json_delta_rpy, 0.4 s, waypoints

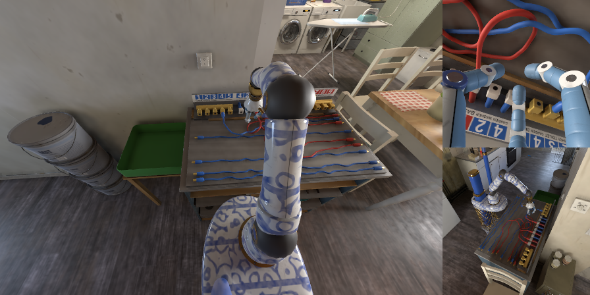R 618 -57 112, 22 -6 -97, 12 99 -3, 28, tips 0 -25 146, 19 10 145, -14 13 145. Base. Head -4 53. Camera 14 146 652, 60 -4 -80, -7 -100 0

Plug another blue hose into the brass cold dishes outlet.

{"arm": {"position": {"x": -81.7, "y": 63.6, "z": 8.3}, "rotation": {"roll": 0.1, "pitch": 0.6, "yaw": 14.8}, "grip": 0.25, "thumb": {"thumb_x": 0.0, "thumb_y": -0.6, "thumb_z": 0.2}, "index": {"index_x": 3.2, "index_y": 2.5, "index_z": 1.4}, "middle": {"middle_x": -7.0, "middle_y": -0.3, "middle_z": 2.0}}}
